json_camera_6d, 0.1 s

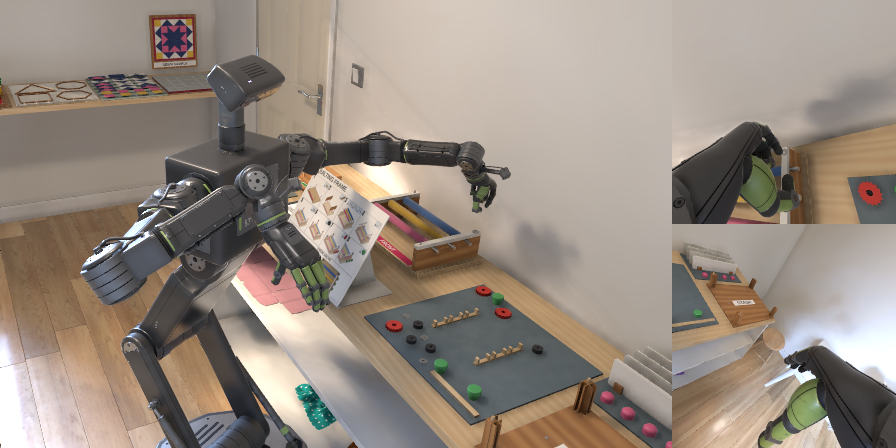R -70 127 1290, -6 90 44, 81 30 -50, 96, tips 15 -12 123, 21 106 124, 4 106 125, -13 107 122, -28 104 102. L 435 -40 2001, -6 89 44, -63 31 -72, 18, tips 17 -24 107, 17 -70 108, 6 -43 74, -10 -40 66, -21 -39 59. Base. Camera 1857, 6 -90 -44
{"right": {"position": [-0.070, 0.127, 1.290], "rotation": [0.578, -0.326, 0.748, 0.814, 0.296, -0.500], "gripper": 0.096, "thumb": [0.015, -0.012, 0.123], "index": [0.021, 0.106, 0.124], "middle": [0.004, 0.106, 0.125], "ring": [-0.013, 0.107, 0.122], "little": [-0.028, 0.104, 0.102]}, "left": {"position": [0.435, -0.040, 2.001], "rotation": [0.777, 0.322, -0.541, -0.626, 0.309, -0.716], "gripper": 0.018, "thumb": [0.017, -0.024, 0.107], "index": [0.017, -0.070, 0.108], "middle": [0.006, -0.043, 0.074], "ring": [-0.010, -0.040, 0.066], "little": [-0.021, -0.039, 0.059]}, "base": [0.000, 0.000, 0.000]}

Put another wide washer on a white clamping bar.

{"right": {"position": [-0.069, 0.127, 1.290], "rotation": [0.578, -0.326, 0.748, 0.814, 0.296, -0.500], "gripper": 0.096, "thumb": [0.015, -0.012, 0.123], "index": [0.021, 0.106, 0.124], "middle": [0.004, 0.106, 0.125], "ring": [-0.013, 0.107, 0.122], "little": [-0.028, 0.104, 0.102]}, "left": {"position": [0.436, -0.039, 2.001], "rotation": [0.779, 0.321, -0.539, -0.624, 0.311, -0.717], "gripper": 0.018, "thumb": [0.017, -0.024, 0.107], "index": [0.017, -0.071, 0.108], "middle": [0.006, -0.044, 0.074], "ring": [-0.010, -0.041, 0.065], "little": [-0.021, -0.040, 0.059]}, "base": [-0.003, 0.000, 0.000]}
